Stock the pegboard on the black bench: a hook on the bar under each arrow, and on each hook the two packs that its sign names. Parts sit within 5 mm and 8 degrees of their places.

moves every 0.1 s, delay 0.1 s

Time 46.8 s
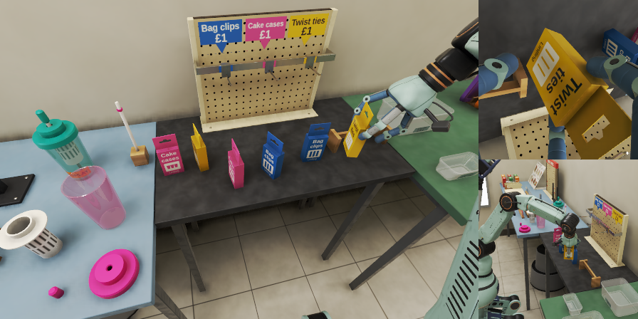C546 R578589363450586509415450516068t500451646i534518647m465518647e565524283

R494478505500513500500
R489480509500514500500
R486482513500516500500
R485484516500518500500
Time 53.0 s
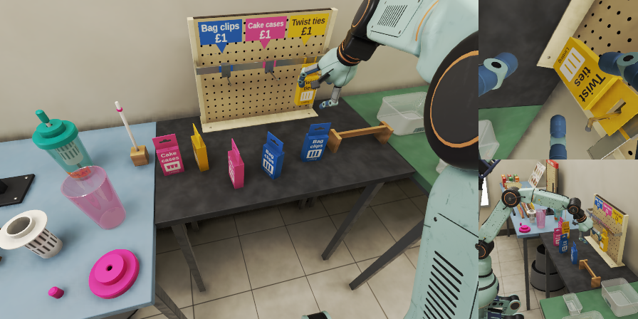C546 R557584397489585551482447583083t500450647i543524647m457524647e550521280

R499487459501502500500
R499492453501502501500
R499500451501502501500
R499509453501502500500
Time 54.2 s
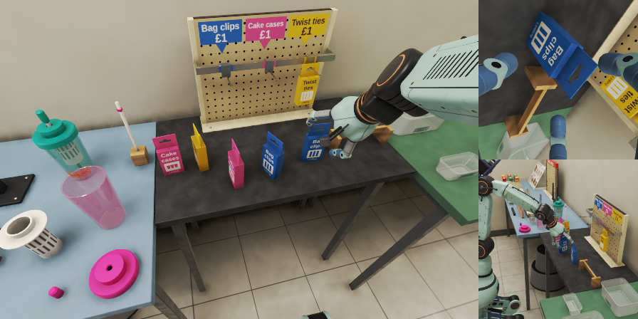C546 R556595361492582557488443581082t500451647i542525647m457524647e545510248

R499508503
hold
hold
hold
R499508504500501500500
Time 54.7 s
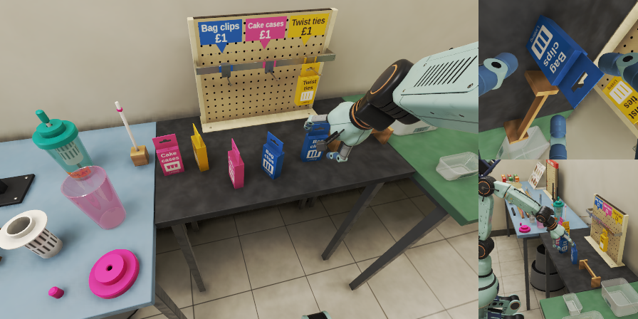C546 R555597362492582557488443581082t500451647i542525647m457524647e545510249

R498517507
R498522510500502500500
R499523510
R499521509500501500500
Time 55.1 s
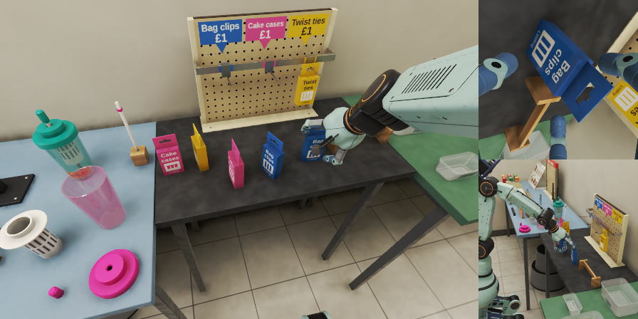C546 R555605366493582557490443581082t500451647i542525647m457524647e546511256

R499518508
R499513506
R499510504
hold
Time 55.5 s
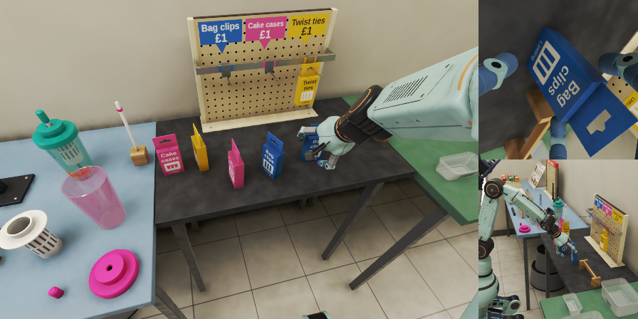C546 R554612369493582557490443581082t500451647i542525647m457524647e547513262

hold
R500500500
hold
Ri492495500m508495500
hold
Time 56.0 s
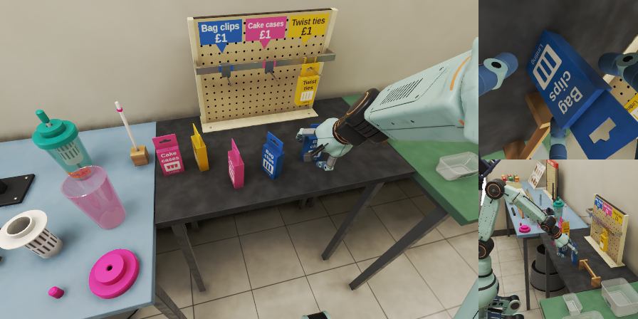C546 R554613369493582557490443581080t500451647i541524647m458524647e547513262

Ri492495500m508496500
Ri494496500m507496500
Ri493496500m508496500
Ri492496499m508496499
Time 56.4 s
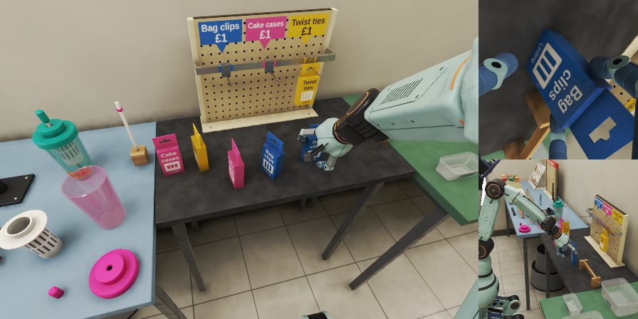C546 R554612369493582557490443581070t500451647i535519647m465519647e547513262

Ri490497499m510497499
Ri488497498m512497498
Ri488498498m512498498
Ri487499498m513499498
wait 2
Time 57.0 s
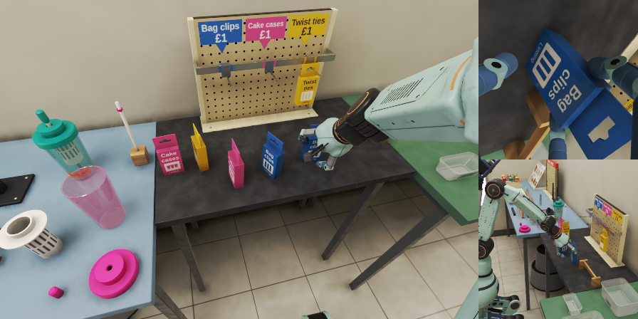C546 R554612369493582557490443581069t500451647i534519647m466519647e547513262

R500491500
R500480500
R497471500500499500500
R493468501
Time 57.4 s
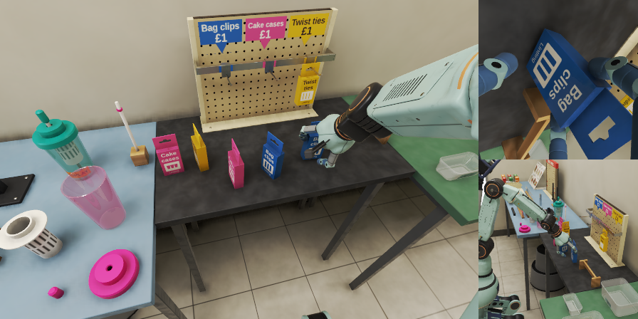C546 R554607369493582557490443581070t500451647i534520647m466520647e546512258

R487471502500499500500
R479476502500498500500
R468477503
R459474504500498501500
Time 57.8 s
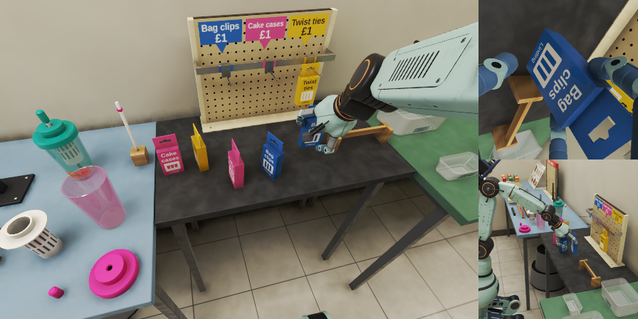C546 R547595370492582556488443581070t500451647i534519647m466520647e546511254

R454474504500498501500
R452476504500498500500
R450478505501498500500
R450480505501498501500
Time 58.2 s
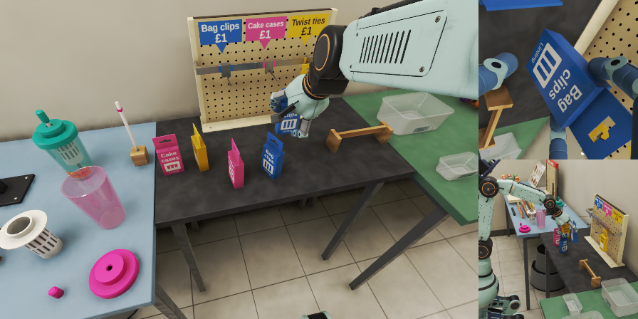C546 R527584371491582556486443581070t500451647i534520647m466520647e546511254

R450482504500497501500
R455486504
R461491503500498501500
R470495503
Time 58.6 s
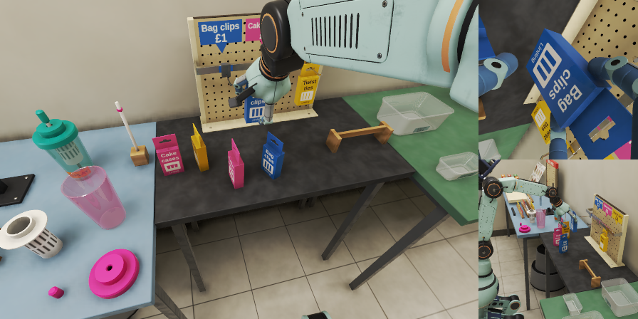C546 R506577373489582556484443580070t500451647i534520647m466520647e544512259

R478501504
R484509506500499500500
R489519509500498500500
R493525510
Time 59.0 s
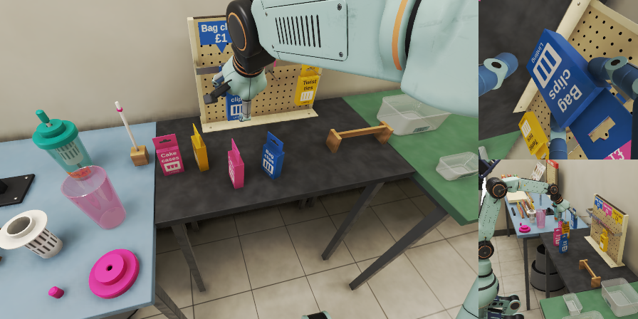C546 R497579376488582556483443580070t500451647i534520647m466520647e541514264

R496523509
R498516506501499501500
R500508503
hold
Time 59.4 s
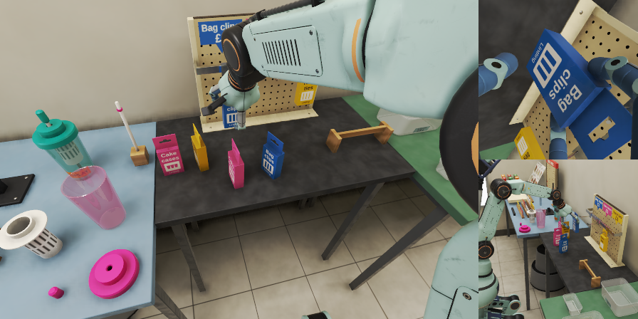C546 R496587379487582556482442580070t500451647i534520647m466520647e539515268

hold
hold
R499500506498501499500
R498500513496502499500
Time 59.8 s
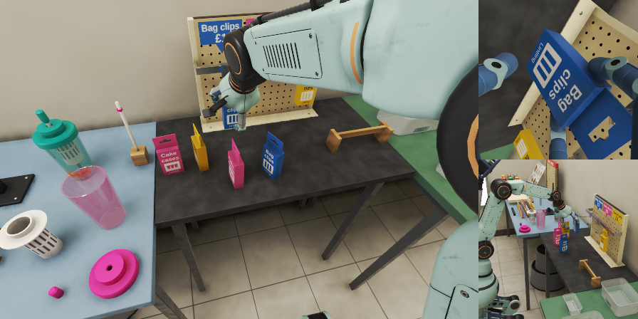C546 R496588379487582556482442580070t500451647i534520647m466520647e539516268

R498502515497502500500
R498502512
R498503510
R498504510
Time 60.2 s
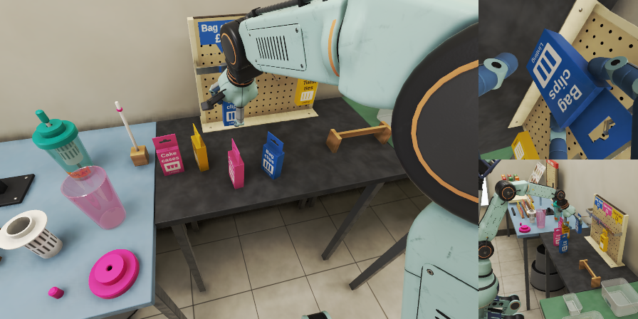C546 R495588385488584553484445582070t500451647i534520647m466520647e537519274

R497503512
R496501514
R496501517
R496501519
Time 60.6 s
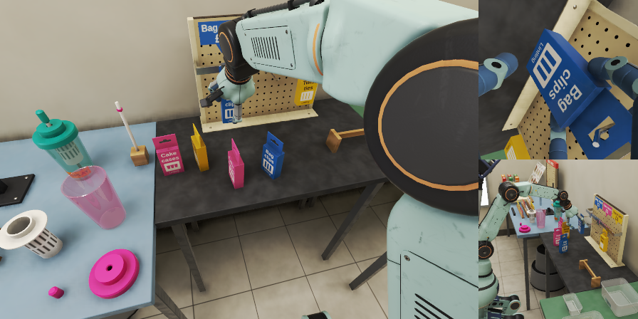C546 R493589391488584553484445582070t500451647i534520647m466520647e534522280

R496501520
R496501519
R497502513
R498504508
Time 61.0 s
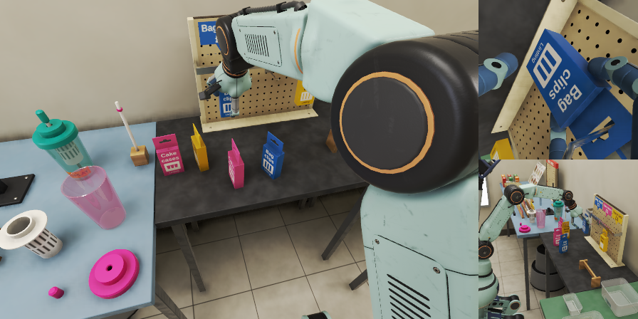C546 R492590398488584553483446582070t500451647i534520647m466520647e532526285

R499503504
hold
R500500500
hold
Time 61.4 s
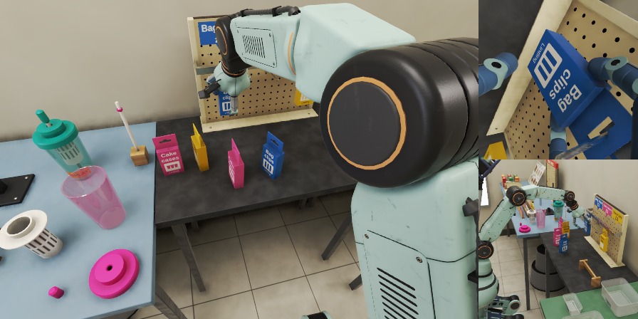C546 R491591400488584553484445582070t500451647i534520647m466520647e532528287

Ri497499499m503498499
Ri499500500m501499500
Rt500499500i501501500m499501500
Rt500496500i502502500m498503500
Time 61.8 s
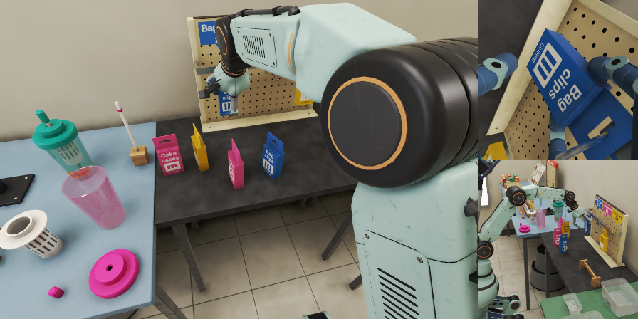C546 R491591400488584554484445582071t500451647i535520648m464519647e532528287

Rt500495500i503503500m496503500
Rt500499500i503502500m497502500
R500500499t500504500i505503500m495503500
R501499494t500504500i505503499m495503499
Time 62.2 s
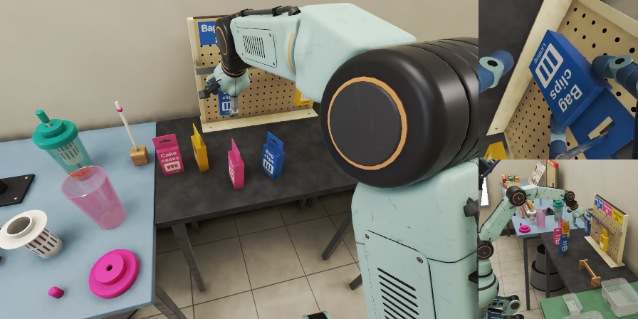C546 R491591400488584553484445582078t500447647i538522648m461522648e532528287

R503497487
R505495478501500500500m499501499
R504494471502499500500
R497493465503498500500
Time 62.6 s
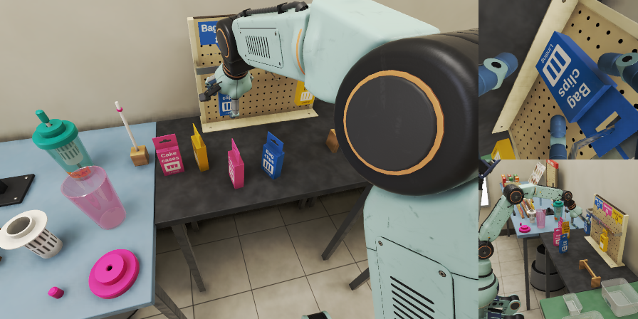C546 R493589393488583555483444581083t500450647i543525647m457524647e535522279

R488494460503498501500
R476498460503498501500
R467501461503498501500
R463503462503497501500
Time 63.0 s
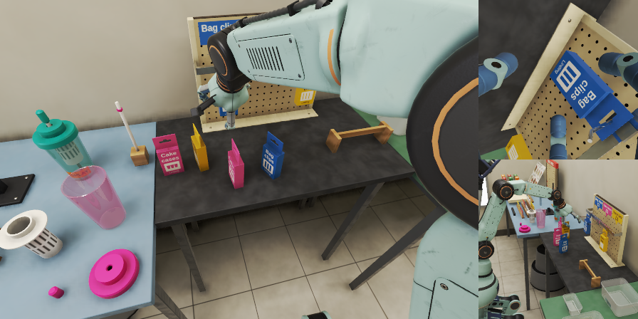C546 R485588377486580559482440578082t500450647i543525647m458524646e537516267

R463503463503497501500
R462503462503498501500
R462503463503498501500
R465503465503498501500
